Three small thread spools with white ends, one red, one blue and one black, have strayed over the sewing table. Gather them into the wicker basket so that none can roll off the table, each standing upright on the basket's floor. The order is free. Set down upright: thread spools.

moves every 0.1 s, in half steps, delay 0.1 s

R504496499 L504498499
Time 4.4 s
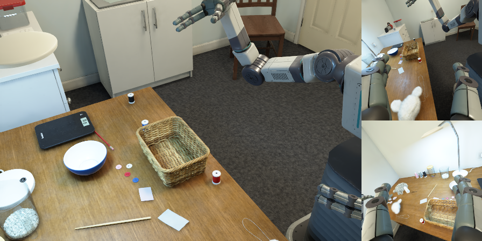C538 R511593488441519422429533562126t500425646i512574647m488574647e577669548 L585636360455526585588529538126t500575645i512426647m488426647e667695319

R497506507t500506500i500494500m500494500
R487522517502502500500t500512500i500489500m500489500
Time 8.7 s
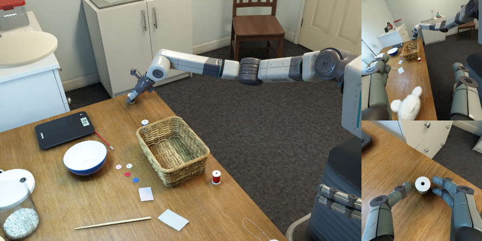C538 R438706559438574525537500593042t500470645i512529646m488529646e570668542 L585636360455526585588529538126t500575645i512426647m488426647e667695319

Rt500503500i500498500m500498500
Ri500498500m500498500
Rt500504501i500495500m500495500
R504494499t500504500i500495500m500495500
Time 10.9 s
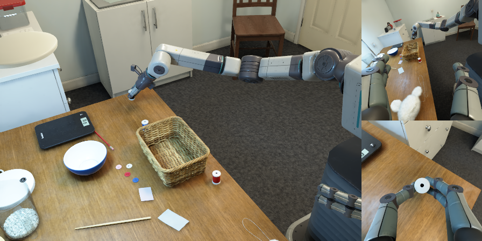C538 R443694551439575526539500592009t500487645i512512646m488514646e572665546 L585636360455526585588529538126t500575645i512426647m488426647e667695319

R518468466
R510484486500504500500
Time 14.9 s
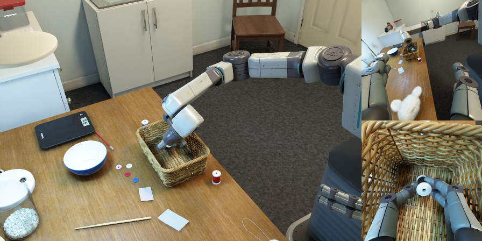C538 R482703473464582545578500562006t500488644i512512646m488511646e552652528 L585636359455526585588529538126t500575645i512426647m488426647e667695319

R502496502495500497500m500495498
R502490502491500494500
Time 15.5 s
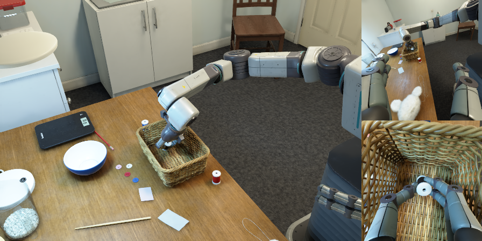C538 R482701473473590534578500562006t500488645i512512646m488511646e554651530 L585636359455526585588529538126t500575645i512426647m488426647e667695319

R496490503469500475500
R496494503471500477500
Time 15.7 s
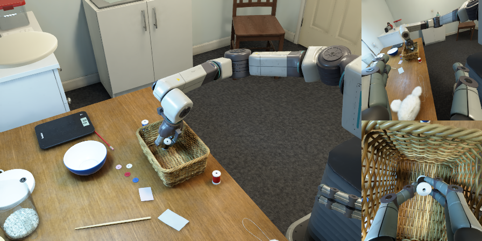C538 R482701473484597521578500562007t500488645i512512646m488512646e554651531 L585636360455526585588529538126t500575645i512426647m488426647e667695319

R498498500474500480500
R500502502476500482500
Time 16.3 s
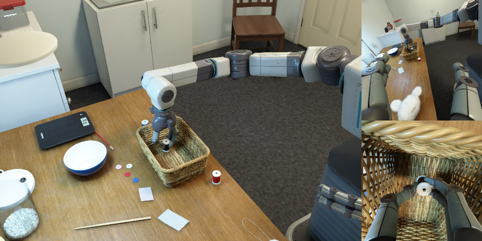C538 R481702473500600500578500562007t500488645i512512646m488512646e555652532 L585636360455526585588529538126t500575645i512426647m488426647e667695319

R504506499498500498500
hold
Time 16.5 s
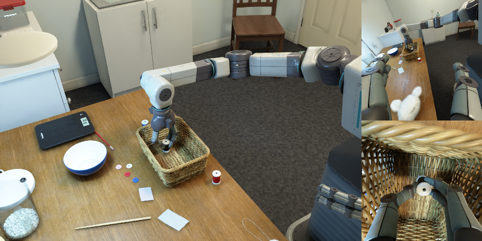C538 R481703473501600499578500562007t500488645i512512646m488512646e555653532 L585636360455526585588529538126t500575645i512426647m488426647e667695319

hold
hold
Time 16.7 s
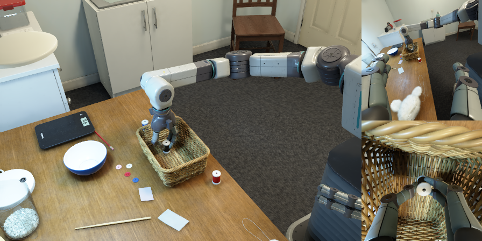C538 R481703473501600498578500562007t500488645i512512646m488512646e555653532 L585636360455526585588529538126t500575645i512426647m488426647e667695319

Rt500502499i500498499m500499499
Rt500499500i500501500m500501500
Rm500501500
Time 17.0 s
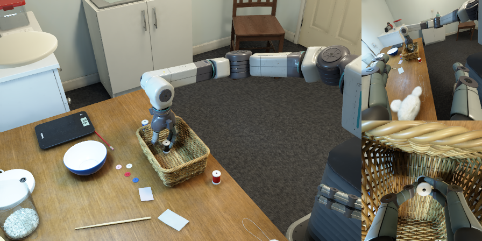C538 R481703473501600498578500562008t500487645i512513646m488512646e555653532 L585636360455526585588529538126t500575645i512426647m488426647e667695319

Rt500498500i500502500m500502500
Rt500498500i500503500m500503500
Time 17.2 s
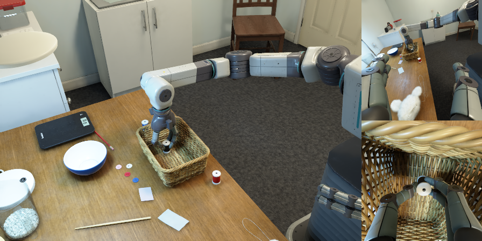C538 R481703473501600498578500562009t500487645i512513646m488513646e555653532 L585636359455526585588529538126t500575645i512426647m488426647e667695319

Rt500496500i500505500m500504500
Rt500490500i500510500m500510500
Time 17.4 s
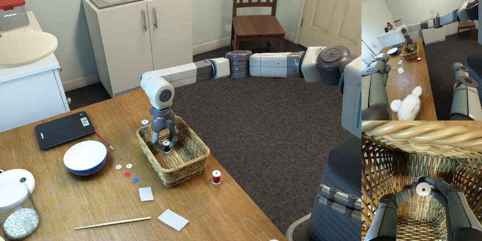C538 R481703473501600498578500562012t500485645i512515646m488514646e555653532 L585636360455526585588529538126t500575645i512426647m488426647e667695319

Rt500489500m500510500
hold
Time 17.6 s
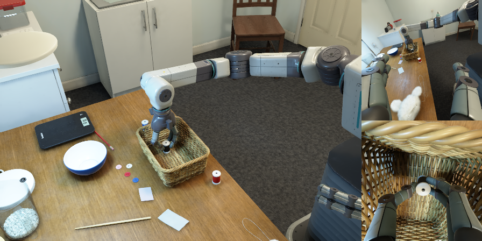C538 R481703473501600498578500562026t500478645i512522646m488521646e555653532 L585636360455526585588529538126t500575645i512426647m488426647e667695319

hold
hold
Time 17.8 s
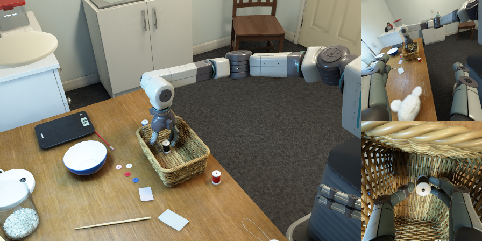C538 R481703473501600498578500562033t500474645i512524646m488525646e555653532 L585636360455526585588529538126t500575645i512426647m488426647e667695319

hold
R504480499
R506458497t500498500i500502500m500502500
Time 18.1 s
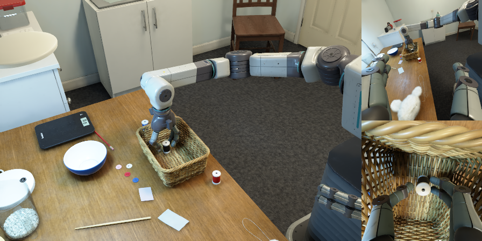C538 R481702473501600498578500562033t500474645i512524646m488525646e555653532 L585636360455526585588529538126t500575645i512426647m488426647e667695319

R515432491502496502500t500494500i500507500m500506500
R527416483505492503500
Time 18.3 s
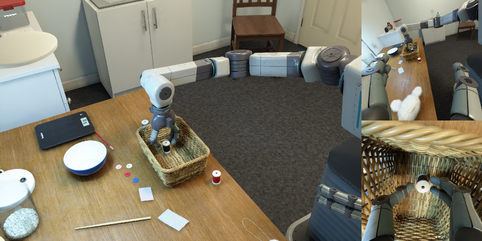C538 R482698473501600498578500562035t500473645i512525646m488526646e555651532 L585636360455526585588529538126t500575645i512426647m488426647e667695319

R540414472510482508500
R549426467515474514500i500502500
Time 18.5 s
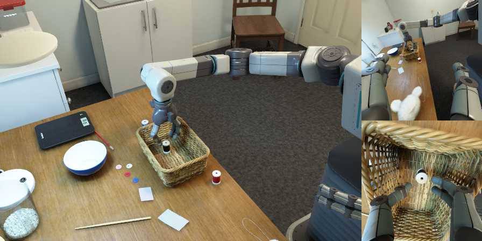C538 R484689471499600500576500565044t500469645i512530646m488530646e554649532 L585636360455526585588529538126t500575645i512426647m488426647e667695319

R556442461515468516500
R560454459515468516500
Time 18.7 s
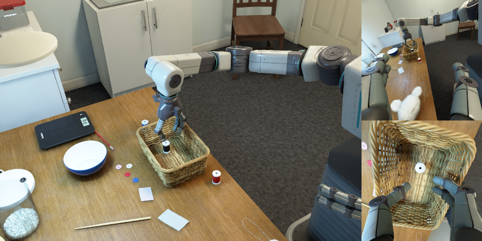C538 R491681466492599507566500575045t500468645i512531646m488531646e554647532 L585636359455526585588529538126t500575645i512426647m488426647e667695319

R564466458513468516500
R569472455513466518500
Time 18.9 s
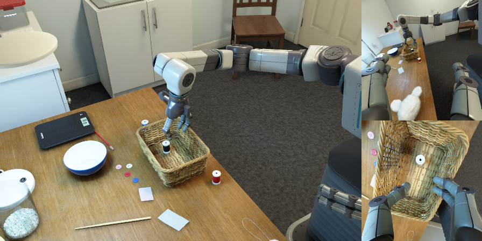C538 R495679463487599510560500580045t500468645i512531646m488531646e554646533 L585636359455526585588529538126t500575645i512426647m488426647e667695319

R571478455511466518500
R571484453509468519500
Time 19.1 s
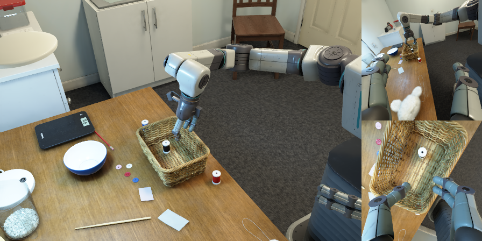C538 R502676458479597512549500587045t500468645i512531646m488531646e554646533 L585636359455526585588529538126t500575645i512426647m488426647e667695319

R569494453507468519500
R569500453508468521500
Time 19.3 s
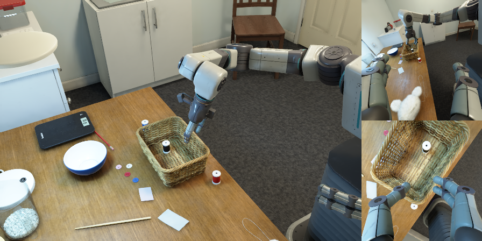C538 R511675452469594512536500593045t500468645i512531646m488531646e554646532 L585636359455526585588529538126t500575645i512426647m488426647e667695319

R567508453506468521500
R569514453504468522500
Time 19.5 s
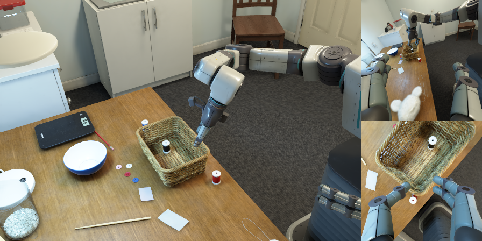C538 R517676447460591511526500597045t500468645i512531646m488531646e553646531 L585636359455526585588529538126t500575645i512426647m488426647e667695319

R567524453504468520500
R561532454504470520500
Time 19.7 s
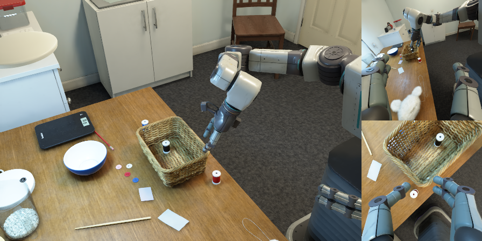C538 R522678444454589508517500599045t500468645i512531646m488531646e553647530 L585636359455526585588529538126t500575645i512426647m488426647e667695319

R548544461503478516500
R535552469499486508500
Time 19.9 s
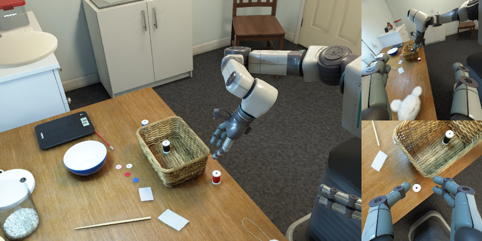C538 R527681439448585504507500600046t500468645i512531646m488531646e552650528 L585636359455526585588529538126t500575645i512426647m488426647e667695319

R519550480
R504540491
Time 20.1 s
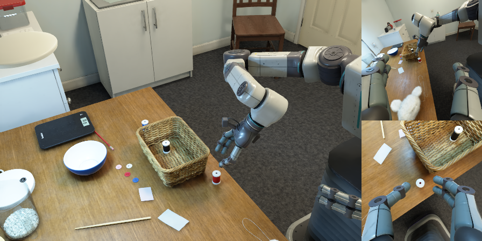C538 R530687436446584502503500600046t500468645i512531646m488531646e552652527 L585636359455526585588529538126t500575645i512426647m488426647e667695319

R500524498500500500500
hold
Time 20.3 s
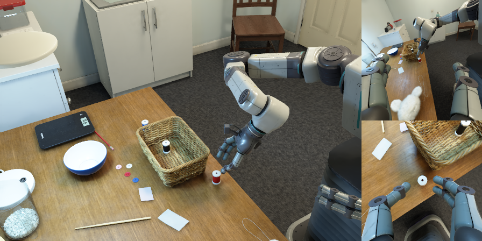C538 R530691435446584502503500600046t500468645i512531646m488531646e552653527 L585636359455526585588529538126t500575645i512426647m488426647e667695319

hold
hold
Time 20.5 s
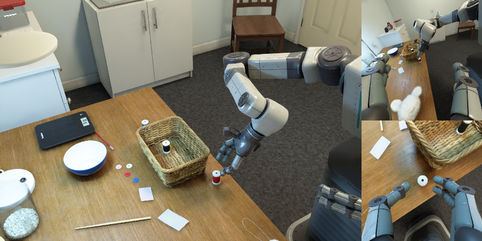C538 R530692435446584502503500600046t500468645i512531646m488531646e552653527 L585636359455526585588529538126t500575645i512426647m488426647e667695319

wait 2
R500498500
R498498502
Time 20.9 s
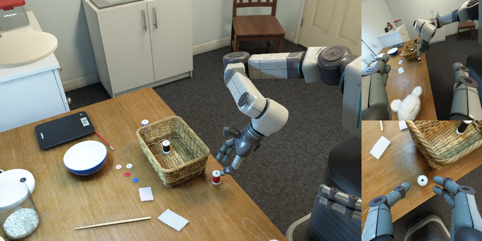C538 R530692435446584502503500600046t500468645i512531646m488531646e552653527 L585636359455526585588529538126t500575645i512426647m488426647e667695319

R500498502
hold
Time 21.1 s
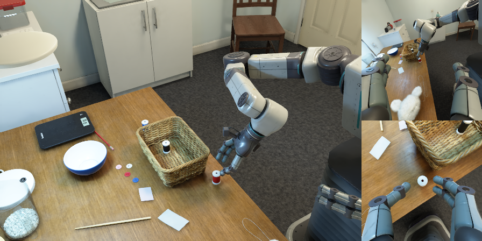C538 R530692435446584502503500600046t500468645i512531646m488531646e553653528 L585636359455526585588529538126t500575645i512426647m488426647e667695319

hold
R496516501
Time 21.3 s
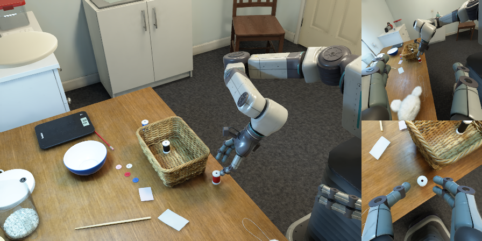C538 R530692435446584502503500600046t500468645i512531646m488531646e553653527 L585636359455526585588529538126t500575645i512426647m488426647e667695319

R490536502
R486550502
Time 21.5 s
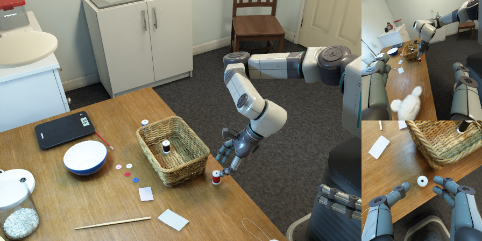C538 R528697435446584502503500600046t500468645i512531646m488531646e553654528 L585636359455526585588529538126t500575645i512426647m488426647e667695319

R486550501t500502500i500498500m500498500
R488540502t500504500i500495500m500496500
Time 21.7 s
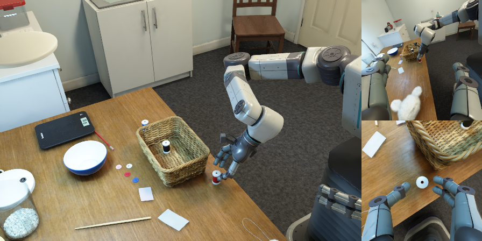C538 R527702435446584502503500600044t500469645i512530646m488530646e554656528 L585636359455526585588529538126t500575645i512426647m488426647e667695319

R494528501t500501500i500499500m500500501
R498512500t500503500i500498500m500498500
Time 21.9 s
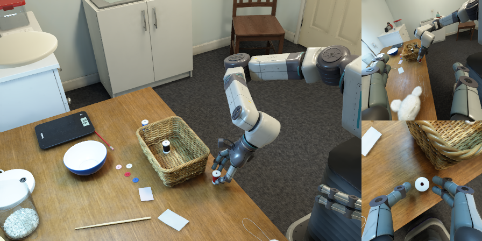C538 R526705436446584502503500600041t500470645i512528646m488529646e554657529 L585636359455526585588529538126t500575645i512426647m488426647e667695319

Rt500501500i500498500m500499500
Rt500502500i500498500
